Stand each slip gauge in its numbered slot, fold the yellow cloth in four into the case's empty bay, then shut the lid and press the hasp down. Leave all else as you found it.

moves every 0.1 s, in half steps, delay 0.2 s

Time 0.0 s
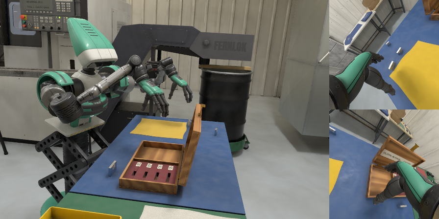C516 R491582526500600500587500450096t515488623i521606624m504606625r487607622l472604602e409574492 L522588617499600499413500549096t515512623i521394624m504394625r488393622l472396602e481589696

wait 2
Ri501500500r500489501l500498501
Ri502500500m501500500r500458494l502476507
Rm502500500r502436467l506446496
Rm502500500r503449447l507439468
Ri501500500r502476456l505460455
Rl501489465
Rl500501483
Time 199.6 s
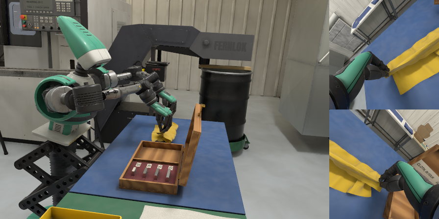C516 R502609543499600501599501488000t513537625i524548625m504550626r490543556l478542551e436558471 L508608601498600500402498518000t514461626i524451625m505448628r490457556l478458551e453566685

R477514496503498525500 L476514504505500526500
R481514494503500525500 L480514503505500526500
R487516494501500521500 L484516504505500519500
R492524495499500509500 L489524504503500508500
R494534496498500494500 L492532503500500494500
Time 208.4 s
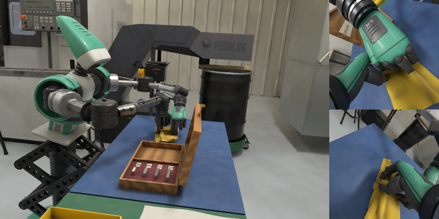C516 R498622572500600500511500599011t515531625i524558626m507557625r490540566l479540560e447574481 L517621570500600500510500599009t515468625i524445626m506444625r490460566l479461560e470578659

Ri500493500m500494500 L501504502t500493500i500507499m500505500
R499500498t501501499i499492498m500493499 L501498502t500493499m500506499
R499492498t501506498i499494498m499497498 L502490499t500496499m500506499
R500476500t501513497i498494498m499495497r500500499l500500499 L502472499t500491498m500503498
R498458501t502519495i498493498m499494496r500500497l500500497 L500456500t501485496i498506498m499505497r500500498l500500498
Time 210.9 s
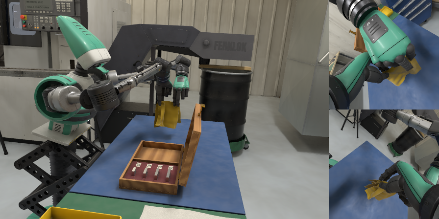C516 R497581568500600500511500599002t514535625i524551626m506554626r490543556l478542551e446557483 L516580567500600500511500599000t515464625i524450626m507448626r490457556l478458551e472560651

hold
hold
hold
hold
hold
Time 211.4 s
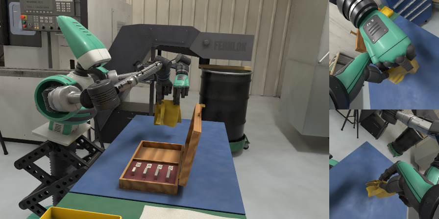C516 R497581568500600500511500599002t514535625i524551626m506554626r489543556l478542551e446557483 L516580567500600500511500599000t515464625i524450626m507448626r490457556l478458551e472560651

B500496497
B500484490
B500470482
B499457474
B499449468
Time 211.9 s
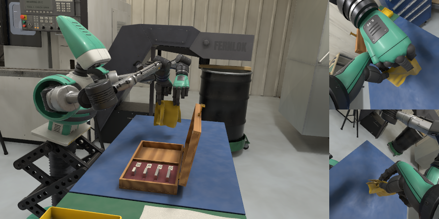C516 R496581560500600499514501599002t514535625i524551626m506554626r489543556l478542551e443557474 L515580558500600499513501599000t515464625i524450626m507448626r490457556l478458551e473560642

B499446466
R498498501500500500500 B499449468
L500498506 B499457473
B499469480
B500483489
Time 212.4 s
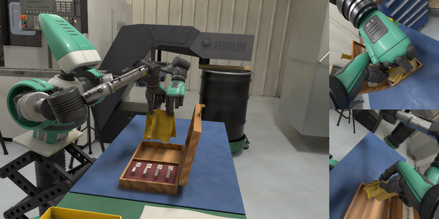C516 R487581516500600500526500597002t514535625i524551626m506554626r489543556l478542551e425557440 L506580512500600501525499597000t515464625i524450626m507448626r490457556l478458551e474560603

hold
hold
hold
hold
L496498495500500500500
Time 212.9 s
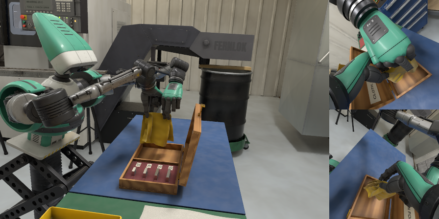C516 R486581512500600500527500596002t514535625i524551626m506554626r489543556l478542551e421557436 L504580508500600500527500596000t515464625i524450626m507448626r490457556l478458551e474560597

L499500496
hold
hold
hold
hold
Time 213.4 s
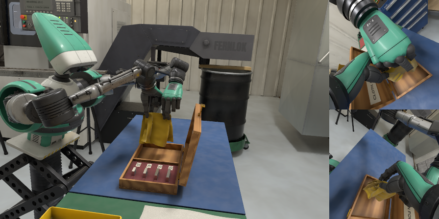C516 R485581511500600500527500596002t514535625i524551626m506554626r489543556l478542551e421557435 L504580507500600500527500596000t515464625i524450626m507448626r490457556l478458551e474560597

hold
hold
hold
hold
hold
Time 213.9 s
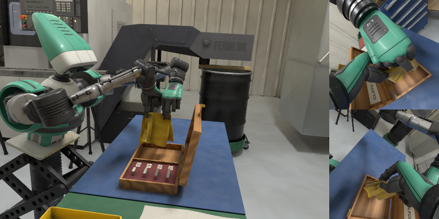C516 R485581511500600500527500596002t514535625i524551626m506554626r489543556l478542551e421557435 L504580507500600500527500596000t515464625i524450626m507448626r490457556l478458551e474560597

hold
hold
hold
hold
hold
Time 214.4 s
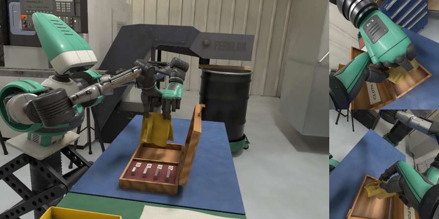C516 R485581511500600500527500596002t514535625i524551626m506554626r489543556l478542551e421557435 L504580507500600500527500596000t515464625i524450626m507448626r490457556l478458551e474560597

hold
hold
hold
hold
hold
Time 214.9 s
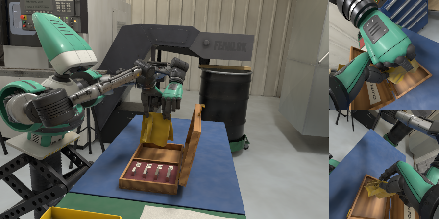C516 R485581511500600500527500596002t514535625i524551626m506554626r489543556l478542551e421557435 L504580507500600500527500596000t515464625i524450626m507448626r490457556l478458551e474560597

hold
hold
hold
hold
hold
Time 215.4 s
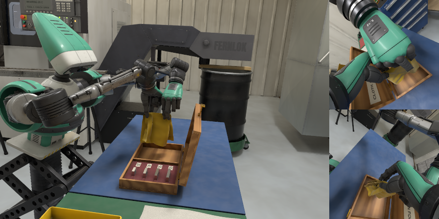C516 R485581511500600500527500596002t514535625i524551626m506554626r489543556l478542551e421557435 L504580507500600500527500596000t515464625i524450626m507448626r490457556l478458551e474560597

hold
hold
hold
hold
hold
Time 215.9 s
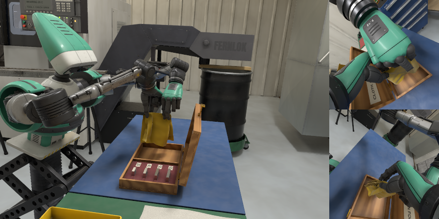C516 R485581511500600500527500596002t514535625i524551626m506554626r489543556l478542551e421557435 L504580507500600500527500596000t515464625i524450626m507448626r490457556l478458551e474560597

hold
hold
R505500519500496500500 L505500519500498500500
R513502542500494500500 L513502542500494500500
R521504565500490500500 L523504568500490500500
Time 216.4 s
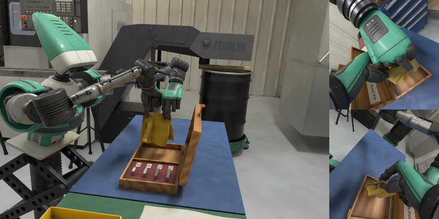C516 R486581512500600500526500596002t514535625i524551626m506554626r489543556l478542551e422557436 L504580508500600500526500596000t515464625i524450626m507448626r490457556l478458551e474560598

R525508576500488500500 L527506582500488500500
R527516573499486498500e541500560 L529510585500486500500e484508567
R524526555499486498500e531504550 L527516573500486500500e483506559
R513538506502490499500e510518509 L514532522500490500500
R500550460 L504552469
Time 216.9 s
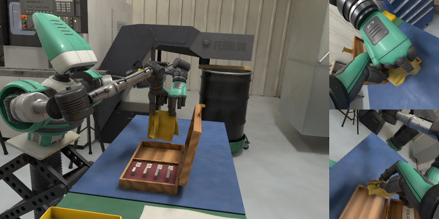C516 R493585530500600499515501599002t514535625i524551626m506554626r489543556l478542551e433558451 L511583528500600499515501599000t515464625i524450626m507448626r490457556l478458551e471563615

R494554430 L496558436
R492550426 L492550426
R490546431 L491548429
R489544434e467520457 L491546433e512510451
R490542438 L490544436e509508454
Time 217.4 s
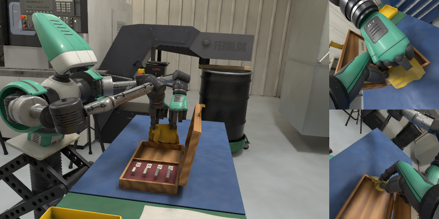C516 R492598514500600501514499599002t514535625i524551626m506554626r489543556l478542551e427566440 L511597513500600500513500599000t515464625i524450626m507448626r490457556l478458551e474568606

R490540442 L491540439e506510457
R491540446 L490542444
R492536450 L492540448
R493536456 L494538453
R495532462 L494534460
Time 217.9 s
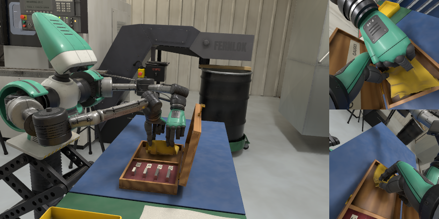C516 R489610499500600500514500599002t514535625i524551626m506554626r489543556l478542551e419572431 L509609497500600500513500599000t515464625i524450626m507448626r490457556l478458551e476571594

R495526470 L495526470
R496520478 L496520478
R496510489 L498512488
hold
hold
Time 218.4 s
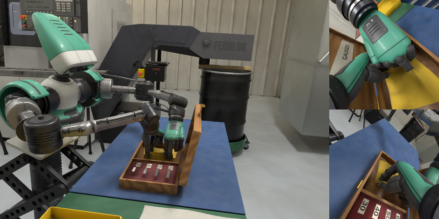C516 R488616491500600500514500599002t514535625i524551626m506554626r489543556l478542551e415575428 L508616489500600500513500599000t515464625i524450626m507448626r490457556l478458551e476575587

hold
R500498500t503516494i498494497m500494496r500500501 L500496500t501483494i498507497m499506496
Rt502500498i500509501m500508499r501498503l501498502 Lt500500498i501492501m500491500r500501502l500500502
Rt501482500i502525501m500520500r500498506l501499505 Lt500518499i501475501m500476500r500502507l501503505
R500494500t501475500i500525500m500525500r500498509l501498505 L498494501t500526499i500473500m500472500r500502509l500502505
R500476500t500477500i499517499m500521500 L498478501t500524500i499476499m499478500l500501503
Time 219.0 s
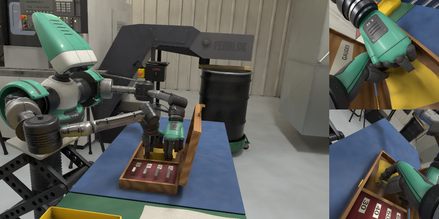C516 R488616491500600500514500599013t515533624i525560627m506561625r490541559l478541553e415575428 L508615489500600500513500599010t515465624i525442627m507439625r490459559l478459553e476574587

R499456498i498511498l500500502 L501456502l500500502
R497434486t500496499i499506499l500500502e497470497 L501434515t500504500m500497500r500500502e500466506
R495424468t500499500e491466493 L503422533l500500502e499460522
R486440439l500500502e475478484 L511432560e499470543
R478464416500502500500l500500501e463492473 L515448577500498500500l500500502
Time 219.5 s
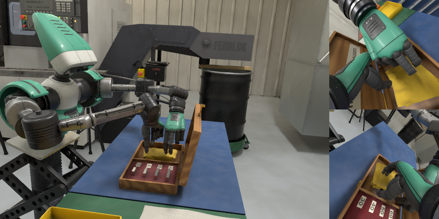C516 R488603488500600500514500599056t515511624i523582625m506582625r490540566l478540558e415569427 L508602493500600500513500599056t515489624i524418626m506418625r490460566l478461558e476568590

R470482422500510500500e450498467 L514458557497490499500
R464492443498518501500l501499501e444500467 L511464526497478499500l501500501
R467496461498526501500e440498470 L508470505494470496500
R469500473500534500500 L504480501494466494500
R467500478500538500500 L503480497494466494500
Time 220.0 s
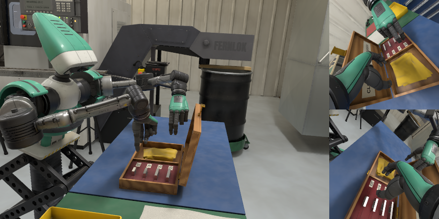C516 R480598470500600500526500597056t515511624i523582625m506582625r490540566l479539559e401568419 L512591504503600497498503600056t515489624i524418626m507418625r490460566l479461559e474563602

R461500476500536500500 L504480494494464496500
R456500473500536500500 L504476492492464496500
R456500471501536502500 L505472492492466495500
R456500471501536502500 L505470492494466494500
R456500471500536500500 L507468491494464494500e493468498
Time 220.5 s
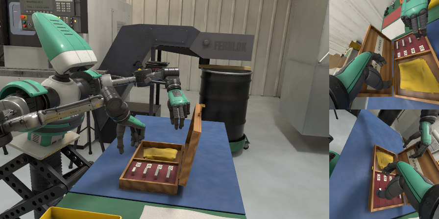C516 R469598463500600500558500582056t515511624i523582625m506582625r490540566l479539560e382569413 L514585503509599492466510593056t515489624i524418626m507418625r490460566l479461560e473559606

R456500471500536500500 L507470489494464494500e492468496
R456500473498536501500 L505470490492464495500e494468489
R461500476498532501500 L507470489492464495500
R467500480500528500500 L507468489494464494500
R476500485500520500500 L507470489494464496500
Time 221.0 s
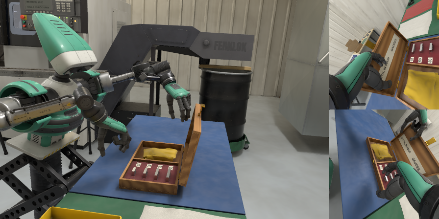C516 R458598455500600500582500558056t515511624i523582625m506582625r490540566l479539560e363570412 L516577500518598490437519575056t515489624i524418626m507418625r490460566l479461560e471550604

R483500489500514500500 L507470489494464496500
R491500493501508502500 L507472489494466494500
R494500496501504502500 L507474491494466494500
R497498497500502500500 L506478494494464494500e491474469
L504482494494464494500e489474470
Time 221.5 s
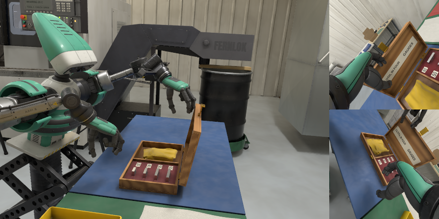C516 R453598453500600500588500547056t515511624i523582625m506582625r490540566l479539560e356571413 L518569497526596491417527549056t515489624i524418626m507418625r490460566l479461560e470544597

L502486493494464494500e490480467
L505488492494466496500e490482461
L516482490494470496500e491486458
L529478487494476496500
L546488486497486499500
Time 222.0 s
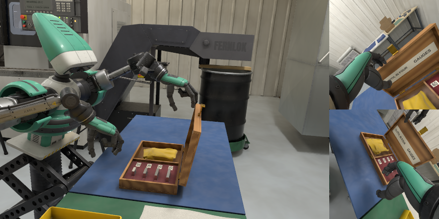C516 R453598452500600500588500547056t515511624i523582625m506582625r490540566l479539560e356571413 L521564495533594495407533518056t515489624i524418626m507418625r490460566l479461560e467539587

L557502486
L550510491
L535510496
L515504499
L503500501
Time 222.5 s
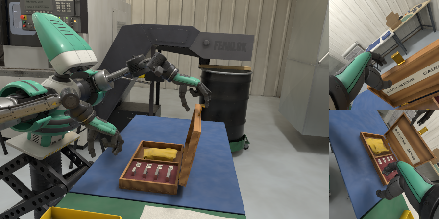C516 R453598452500600500588500547056t515511624i523582625m506582625r490540566l479539560e356571413 L533564492533594496406533512056t515489624i524418626m507418625r490460566l479461560e468542578

R498500501
hold
L500504500
L496522499
L490540502500498500500e505506507
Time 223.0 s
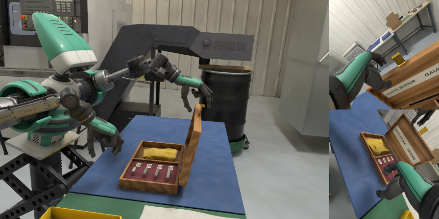C516 R453598453500600500588500547056t515511624i523582625m506582625r490540566l479539560e356571413 L533565492534594496407534512056t515489624i524418626m507418625r490460566l479461560e468542579

L478542504499498498500
L461528504499498496500
L444512505501498496500
L437496508501500496500
L431492508501500496500e491478516
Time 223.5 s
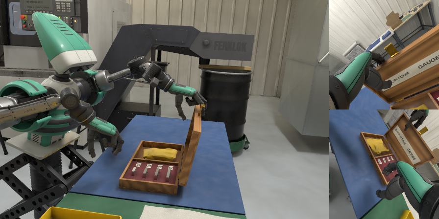C516 R453599453500600500588500547056t515511624i523582625m506582625r490540566l479539560e356571413 L526573493536593496407537510057t515489624i524417626m507418626r490460566l479461560e469543582

L429496509501500496500e490478514
L429504509501500496500e491482512
L431510508498500494500
L431524508499500492500
L430536506499500492500
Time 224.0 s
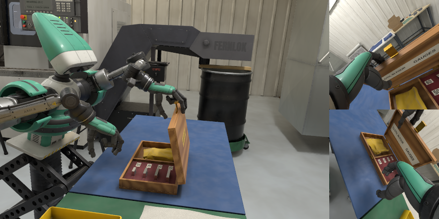C516 R453598453500600500588500547056t515511624i523582625m506582625r490540566l479539560e356571413 L507574495542591495410542510057t515489624i524417626m507417626r490460566l479461560e467538587

L432550507499500492500
L437560508500500494500e500504481
L444566505500500494500
L453566504500500494500
L461564504501500496500t500498500
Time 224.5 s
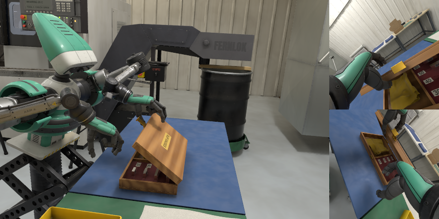C516 R453598453500600500588500547056t515511624i523582625m506582625r490540566l479539560e356571413 L490588497549587494414550510058t515490624i524417626m507418626r490460566l479461560e467539583

L470562505501500497500e504520469
L478556504501500497500e502518471
L485546501499500496500t500497501e502516476
L490536502499500498500
L492526501t500496500
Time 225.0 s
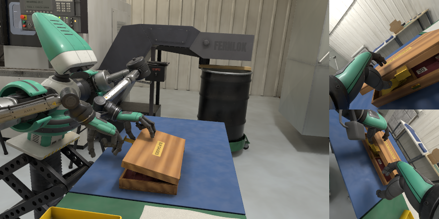C516 R453598452500600500588500547056t515511624i523582625m506582625r490540566l479539560e356571413 L483604498553584494416554510058t515490624i524417626m507418626r490460566l479461560e468545576

L492518501500500500500
L490512502
L484506504
L482500502t500497500
L478492499499502498500
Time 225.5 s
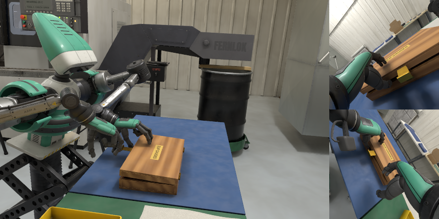C516 R453598453500600500588500547056t515511624i523582625m506582625r490540566l479539560e356571413 L480609498554584494416554510056t515489625i524417626m507418626r490460566l479461560e469547573

L476484498499504498500t500501500
L480468492498512494500t500502500
L486454486498522488500e488464515
L485458469497528486500
L480468456495530485500
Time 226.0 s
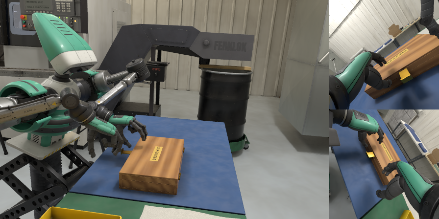C516 R453598452500600500588500547056t515511624i523582625m506582625r490540566l479539560e356571413 L475602496557581487421558517055t515488625i524417626m507418626r490460566l479461560e467543573

R500500500 L478484451495528487500
L479496454496524489500
L485500465497516492500e491494482
L490500478499510496500
L494498489
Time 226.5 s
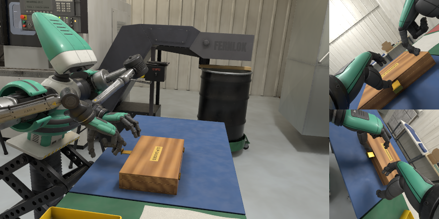C516 R453598453500600500588500547056t515511624i523582625m506582625r490540566l479539560e356571413 L470598484561574472433567532056t515488625i524417626m507418626r490460566l479461560e465541570

L499498496497502499500
hold
L501500502
L501502502
L505512502
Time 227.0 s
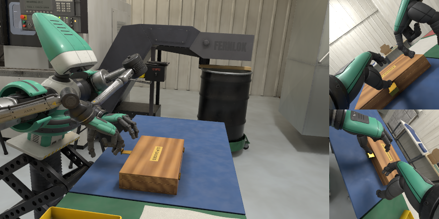C516 R453598453500600500588500547056t515511624i523582625m506582625r490540566l479539560e356571413 L469598483561573469435568532056t515488625i524417626m507418626r490460566l479461560e464540569

L510522505500498500500
L506528504
L501532502
L498534501e501512485
L498534501t500501500
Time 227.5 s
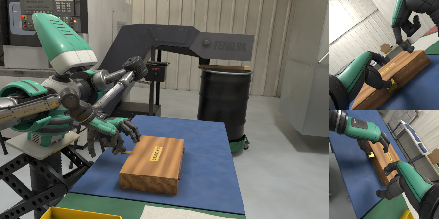C516 R453598453500600500588500547056t515511624i523582625m506582625r490540566l479539560e356571413 L471604483561573470434568532055t515488625i524417626m507418626r490460566l479461560e466544567

L504532499
L515528499t500502500
L521520499
L523512498t500503500e511518513
L521506499e511518513
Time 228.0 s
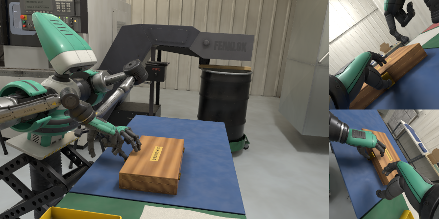C516 R453598453500600500588500547056t515511624i523582625m506582625r490540566l479539560e356571413 L473611483562573470434568532054t515487624i524417626m507418626r490460566l479461560e466548565

L516502498t500503500e511516513
L515502499t499503500
hold
Lt498501500
hold
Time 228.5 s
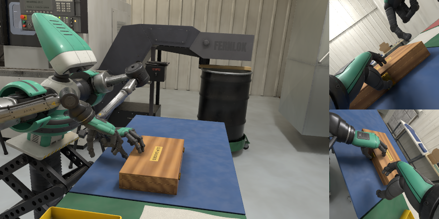C516 R453598453500600500588500547056t515511624i523582625m506582625r490540566l479539560e356571413 L476611483561573470434568532058t517491624i524417626m507418626r490460566l479461560e468551568

L506504500t497499501
L502498499
L496490501t496498501
L486482503t497497500
L475476503
L467466501501500502500
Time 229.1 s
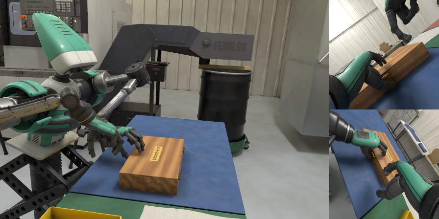C516 R453598452500600500588500547056t515511624i523582625m506582625r490540566l479539560e356571413 L475610483561573470434568532058t514490625i524417626m507418626r490460566l479461560e468550568

L463456503504500505500t501500500e494476506
L457442505505500509500e490470508
L451434505506500511500e491470510
L453436504506500511500t501500500e490472508
L460446502506500511500
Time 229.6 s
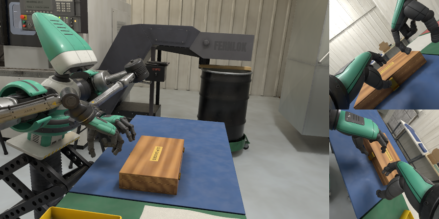C516 R453598453500600500588500547056t515511624i523582625m506582625r490540566l479539560e356571413 L463597484557578473430563534056t514489625i524417626m507418626r490460566l479461560e466544569

L473460501503500508500
L484476502501500504500
L492488501
hold
hold
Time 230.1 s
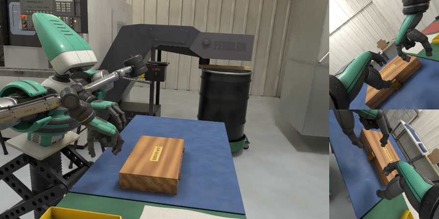C516 R453598453500600500588500547056t515511624i523582625m506582625r490540566l479539560e356571413 L456588485552582475427558536056t515489625i524417626m507418626r490460566l479461560e465541570

hold
hold
hold
hold
hold
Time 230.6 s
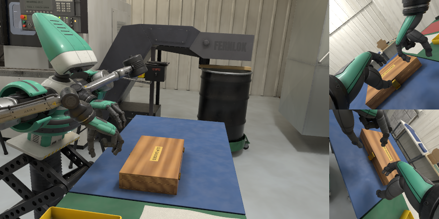C516 R453598453500600500588500547056t515511624i523582625m506582625r490540566l479539560e356571413 L456588484552582475427558536056t515489625i524417626m507418626r490460566l479461560e465541570

hold
hold
hold
hold
hold
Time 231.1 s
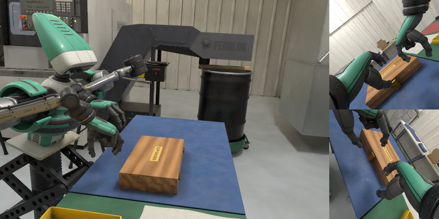C516 R453598453500600500588500547056t515511624i523582625m506582625r490540566l479539560e356571413 L456588484552582475427558536056t515489625i524417626m507418626r490460566l479461560e465541570

done
